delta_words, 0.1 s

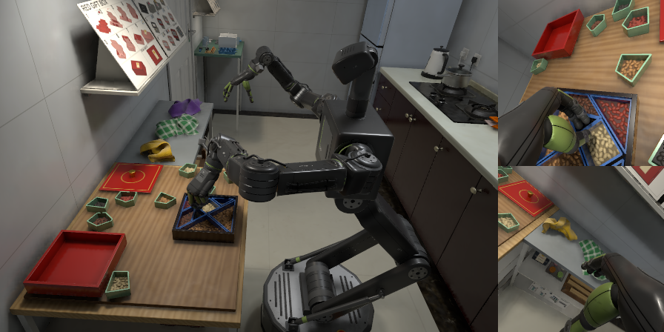R -22 557 1426, 0 100 0, -100 0 4, 96, tips 15 -12 123, 21 106 124, 4 106 125, -13 107 122, -28 104 102. L -131 723 890, 9 99 9, 76 -12 64, 7, tips 15 -36 124, 23 -58 125, 6 -58 125, -10 -43 56, -22 -41 51. Base. Camera 798, 2 54 84, 100 -4 0

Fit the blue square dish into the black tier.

R right 0 tipaway 0 L up 33 near 1 tipaway 0 open 7t500503499i500497500m500496499r500501505l500502505 B500500500
